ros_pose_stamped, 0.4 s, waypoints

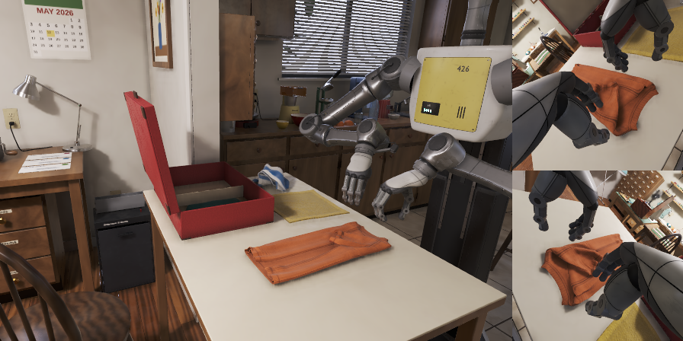R 380 -74 107, 0 0 -100, 88 47 0, 47, tips 13 19 134, 25 82 135, 7 82 135, -11 83 132. L 384 66 108, 0 0 -100, -88 47 0, 41, tips 14 -22 134, 25 -79 135, 7 -80 136, -11 -80 131. Base. Camera 1175 681 522, -45 -84 -30, -88 47 3
right_pose: {position: {x: 0.3798, y: -0.0739, z: 0.1074}, orientation: {x: 0.515, y: 0.857, z: 0.001, w: 0.001}}
right_gripper: {position: 0.0467}
right_thumb: {thumb_x: 0.0135, thumb_y: 0.0194, thumb_z: 0.1339}
right_index: {index_x: 0.0247, index_y: 0.0822, index_z: 0.1354}
right_middle: {middle_x: 0.0068, middle_y: 0.0823, middle_z: 0.1353}
right_ring: {ring_x: -0.0112, ring_y: 0.0831, ring_z: 0.1315}
left_pose: {position: {x: 0.3836, y: 0.0660, z: 0.1080}, orientation: {x: 0.515, y: -0.857, z: 0.002, w: 0.000}}
left_gripper: {position: 0.0415}
left_thumb: {thumb_x: 0.0138, thumb_y: -0.0217, thumb_z: 0.1339}
left_index: {index_x: 0.0248, index_y: -0.0791, index_z: 0.1350}
left_middle: {middle_x: 0.0066, middle_y: -0.0796, middle_z: 0.1355}
left_ring: {ring_x: -0.0113, ring_y: -0.0804, ring_z: 0.1313}
base: {forward: 0.0000, left: 0.0000, turn_left: 0.000}

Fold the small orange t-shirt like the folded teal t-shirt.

right_pose: {position: {x: 0.3667, y: -0.0757, z: 0.0240}, orientation: {x: 0.515, y: 0.857, z: 0.022, w: 0.011}}
right_gripper: {position: 0.0465}
right_thumb: {thumb_x: 0.0129, thumb_y: 0.0193, thumb_z: 0.1338}
right_index: {index_x: 0.0246, index_y: 0.0823, index_z: 0.1354}
right_middle: {middle_x: 0.0068, middle_y: 0.0824, middle_z: 0.1353}
right_ring: {ring_x: -0.0112, ring_y: 0.0837, ring_z: 0.1315}
left_pose: {position: {x: 0.3777, y: 0.0704, z: 0.0250}, orientation: {x: 0.515, y: -0.857, z: 0.022, w: -0.013}}
left_gripper: {position: 0.0417}
left_thumb: {thumb_x: 0.0141, thumb_y: -0.0214, thumb_z: 0.1339}
left_middle: {middle_x: 0.0065, middle_y: -0.0795, middle_z: 0.1355}
base: {forward: -0.0001, left: 0.0002, turn_left: 0.000}
